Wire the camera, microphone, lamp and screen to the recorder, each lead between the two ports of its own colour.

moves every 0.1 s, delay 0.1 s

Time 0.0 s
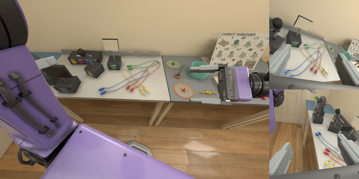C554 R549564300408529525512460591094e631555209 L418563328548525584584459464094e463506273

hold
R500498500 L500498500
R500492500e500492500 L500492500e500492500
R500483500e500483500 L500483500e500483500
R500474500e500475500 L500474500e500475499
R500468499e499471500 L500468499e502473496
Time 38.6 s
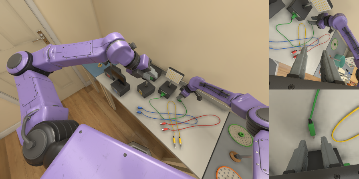C554 R595670352488599512431500428030e607577271 L525586329567573513574438474030e405561318

R497528503
R498527502
R498517502
hold
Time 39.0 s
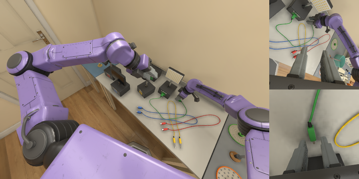C554 R594678353488599512431500428030e603584273 L525586328567573513574438474030e405561318

R500502500 L500500499
hold
R500500500500500500470
R500500500
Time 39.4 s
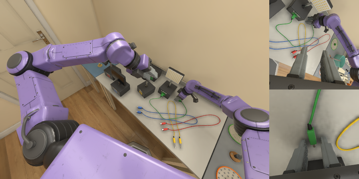C554 R594680353488599512431500428030e603584273 L525586329567573513574438473030e406561318

hold
hold
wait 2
R500489500501501501500 L504501500
R499476500501502503500 L507502501
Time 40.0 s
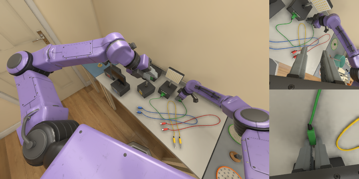C554 R594680353488599512431500428011e603584273 L525586328567573513574438474030e406561318

R496462500502507507500e519478486 L512502501
R491455498503511511500 L514503500
R485451496503514515500 L517503500
R480450494503515516500 L519504501
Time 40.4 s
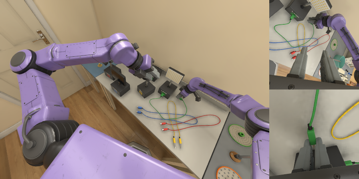C554 R593670353483597515426498432011e608578270 L528586329567573513574438473030e409561319

R476450492502515517500 L521504502
R475451492502515518500 L522505502
R475451492502515518500 L524505502
R475451492501515519500e517485476 L525505502
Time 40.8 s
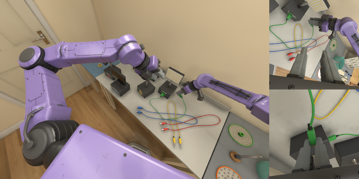C554 R586653351468592523417485446011e616568262 L535588329567574513574438474030e415559323

R475450492500514519500e515487477 L526506502
R476450492500513519500e514489477 L526506502
R476451492499513519500e512489478 L525506502
R476451492499513519500 L524506502
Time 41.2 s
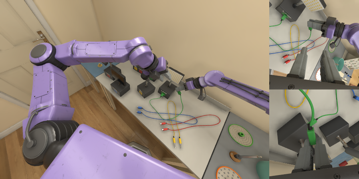C554 R577634348452582532414465462011e622562252 L544590330566574513574438473030e425558327

R475450492498512520500 L522507503
R476450492498512520500 L519509502
R476450492497511520500 L516511502
R477451492497510520500 L513512502
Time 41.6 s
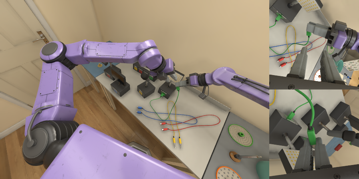C554 R569620345441572537419448474011e624559247 L551593331566574513574438474030e431558329

R478454492496509519500 L511512502
R481460493497508517500 L509510502
R487473495498505511500 L506506501
L503503500
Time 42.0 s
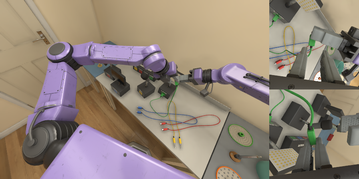C554 R562604342432560542430430486011e626557241 L555597332567573513574438474030e435560330

hold
hold
hold
hold
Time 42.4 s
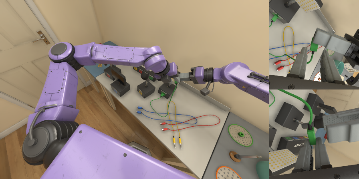C554 R560600342430557543433427487011e627556240 L556597332567573513574438473030e436560330

B500500502
B500500510
R500500500 B500500524
R499500501 L498500501 B500500541
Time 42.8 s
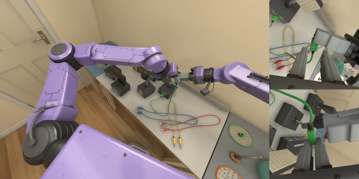C554 R560600342430556543433427487011e626556240 L556597332567573513574438473030e435560330

R497500502 B501500555
B501500566
R497500501 B501500573
L499500500 B501500577
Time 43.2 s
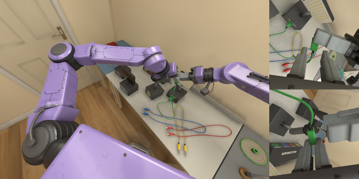C554 R560600342430557543433427487011e626556240 L556598332567573513574438474030e435560330

L499499499 B501500577
B501500573
B500500565
B500500554
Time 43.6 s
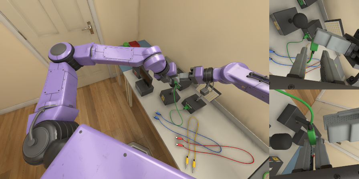C554 R560601342430557543433427487011e627556240 L556598332567573513574438474030e435560330

L501500499 B500500542
B501500527
R502500499 L503500499
R503500499 L503500499 B508500496
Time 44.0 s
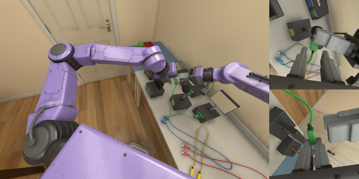C554 R560600342430557543433427487011e627556240 L556597332567573513574438473030e436560330

B520500484
B535499474
R504503504499500501500 B547499467
B557498461
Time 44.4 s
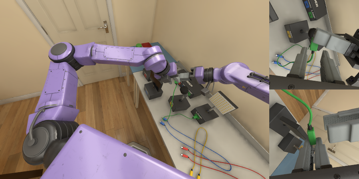C554 R561600342430557543433427487011e628556242 L556597333567573514573438473030e437560332

L503502504 B563498457
B566497453
B566497454
B563497456
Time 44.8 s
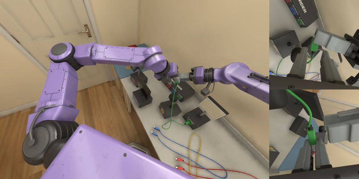C554 R561601342429556543434426488011e627556239 L556598332567573513574438474030e436560330

B557498462
B548498469
B536499476
B522499485
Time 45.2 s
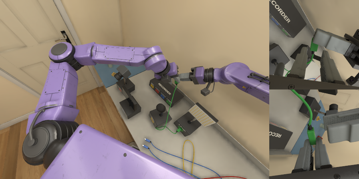C554 R561601341429556543434426488011e626556239 L556598332566574513574438474030e435560329

R497497496 L497498495
hold
hold
L498499499
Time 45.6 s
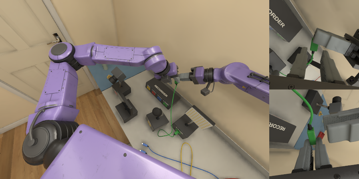C554 R560601342429556543434426488011e626556240 L556598332567574513574438474030e435560330

hold
hold
hold
hold
